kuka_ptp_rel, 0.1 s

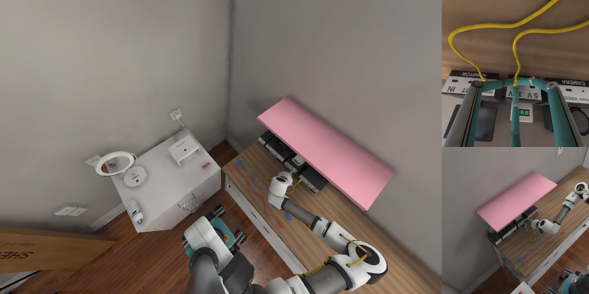R joints 99 26 -123 118 27 -76 51, 678 -25 801, 73 -4 -68, 33 89 31, 10, tips 0 -9 198, 9 8 199, -11 7 200. Torso joints 253. Base. Camera 130 43 1758, 30 36 -88, 76 -65 0

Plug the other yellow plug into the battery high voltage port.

GRIP(0.0)
